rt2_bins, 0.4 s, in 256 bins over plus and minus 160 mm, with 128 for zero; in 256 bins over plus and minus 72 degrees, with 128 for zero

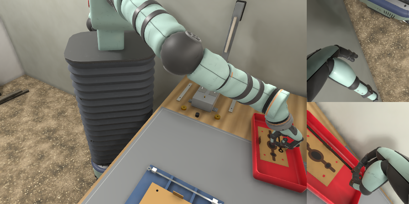R 479 -583 860, 1 4 -100, 88 -47 -1, 0, tips 14 30 91, 16 50 92, 4 34 54. L -103 382 500, -68 30 -67, -70 -1 71, 81, tips 13 10 103, 18 -89 104, 3 -89 105. Base. Camera -2 -906 1366, 15 75 -64, 98 -17 3

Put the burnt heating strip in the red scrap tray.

0 135 108 98 128 128 129 255 128 128 128 128 128 128 128 128 128 128 128 128 128 128 128 0 128 128 128 128 128 128 128 128 128 128 128 128
